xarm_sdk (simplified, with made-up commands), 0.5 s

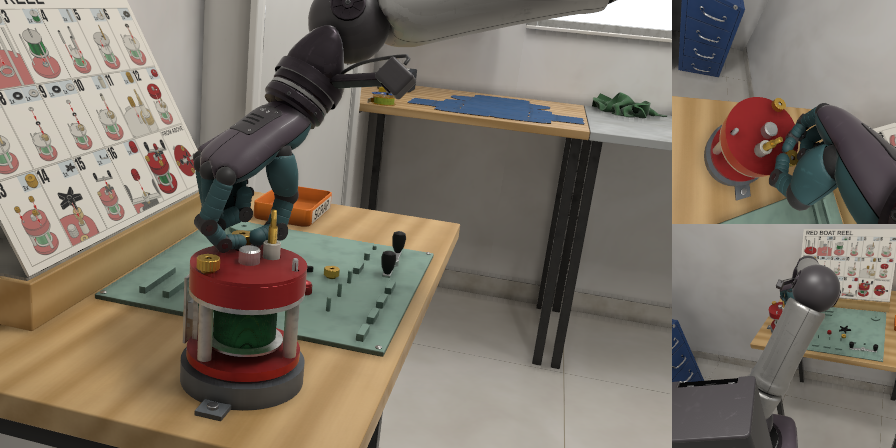R 600 -111 100, 0 1 -100, 83 56 0, 0, tips 21 38 103, 19 56 105, 6 44 66, -9 40 58, -21 41 53. Base. Camera 588 554 339, -10 -95 -29, -99 8 8
arm.set_servo_cartesian([600.1, -111.4, 100.2, 180.0, -0.3, 124.3])
arm.set_gripper_position(0)
arm.move_thumb(20.6, 37.7, 103.5)
arm.move_index(18.9, 55.9, 105.5)
arm.move_middle(6.0, 43.6, 65.6)
arm.move_ring(-9.4, 40.0, 58.4)
arm.move_little(-21.3, 40.8, 53.1)
base.move(0.0, 0.0, 0.0)

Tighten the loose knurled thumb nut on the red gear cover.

arm.set_servo_cartesian([602.2, -115.8, 103.5, 179.9, 0.1, 104.1])
arm.move_thumb(21.0, 59.1, 91.8)
arm.move_index(23.2, 34.8, 93.1)
arm.move_middle(6.5, 44.8, 63.0)
arm.move_ring(-10.1, 42.3, 56.2)
arm.move_little(-21.3, 41.7, 51.4)
